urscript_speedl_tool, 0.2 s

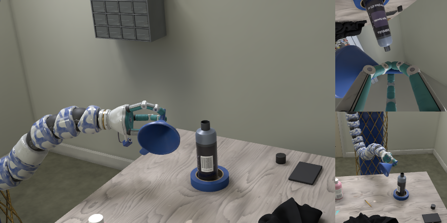R -58 509 1164, 99 1 -16, 12 -70 70, 10, tips 0 -6 147, 6 4 146, -22 12 147. Camera 703, -3 38 92, 100 8 0

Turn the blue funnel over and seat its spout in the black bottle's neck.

speedl(in_tool([-0.055, 0.016, 0.092, 0.00, -0.02, -1.33]), a=5)
rq_move(255)
set_thumb([0.000, 0.000, 0.000])
set_index([0.000, 0.000, 0.000])
set_middle([0.000, 0.000, 0.000])
